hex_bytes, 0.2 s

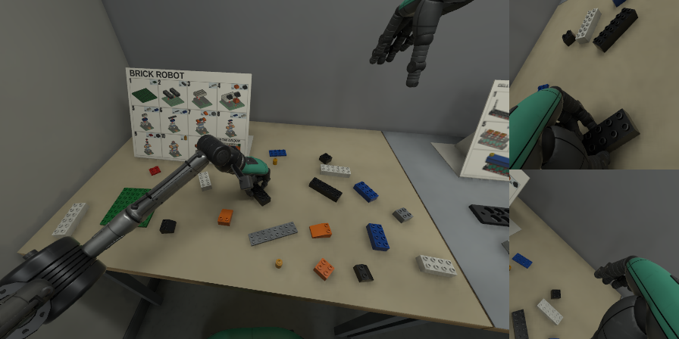R 250 116 377, 0 100 0, -4 0 100, 96, tips 15 -12 123, 21 106 124, 4 106 125, -13 107 122, -28 104 102. L 8 464 374, 1 100 0, -83 0 -56, 14, tips 15 -27 124, 15 -67 125, 6 -44 72, -10 -40 63, -21 -39 57. Base. Head -2 40. Camera 481, 0 71 71, 100 0 0

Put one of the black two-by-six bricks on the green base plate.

800800800800800800000800800800800800800800800800800800800800800800800800800800800800FFD8007F180280A80F8028018007F08018017F08068007F0800800800800800
